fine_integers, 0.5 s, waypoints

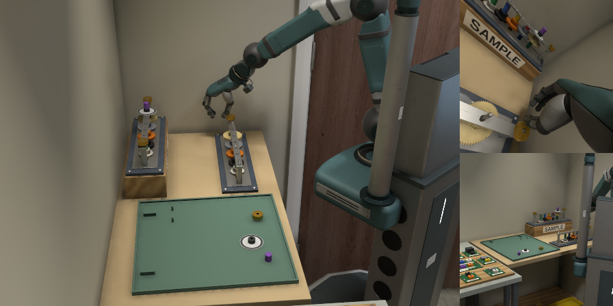R 512 217 891, 9 -12 -99, 80 59 0, 20, tips 20 34 122, 24 69 125, 7 69 125. Base. Camera -688 1231 1641, 65 -57 -49, -66 -75 0
51187,21685,89149,13505,26787,-1052,1970,2041,3444,12211,2418,6891,12540,652,6937,12513,0,0,0

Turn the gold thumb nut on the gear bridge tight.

49583,20129,88969,13588,26657,-1069,3113,849,2218,12414,2419,6923,12541,655,6944,12509,15,0,-17
